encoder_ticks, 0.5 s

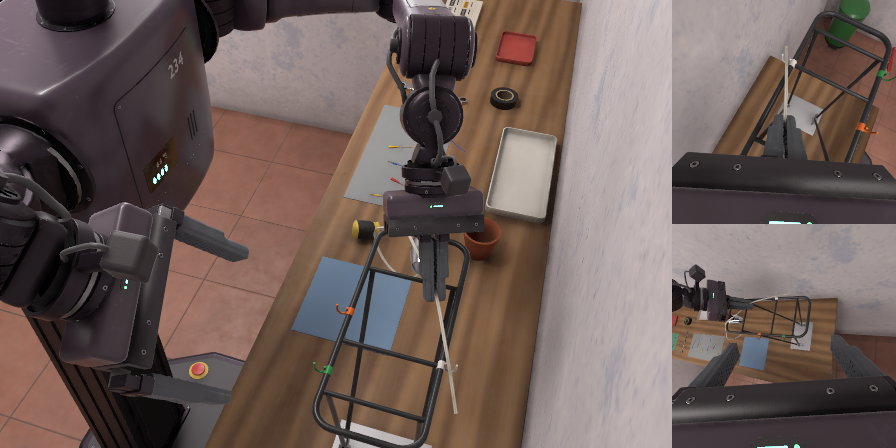R joints 80 115 -25 144 -65 45 -36, 330 -257 492, 54 42 -73, 23 -91 -34, 110. L joints 81 38 -72 113 -69 -6 -85, 474 -21 301, 23 -53 -82, -92 -40 0, 2. Torso joints 754. Camera 522 -532 948, -22 65 -73, 95 32 0
2964,3361,1764,3686,1306,2561,1640,110,2971,2476,1233,3332,1260,1984,1085,2,754

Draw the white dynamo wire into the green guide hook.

2965,3361,1762,3686,1306,2560,1639,110,3107,2448,1260,3305,1235,2138,1098,4,755
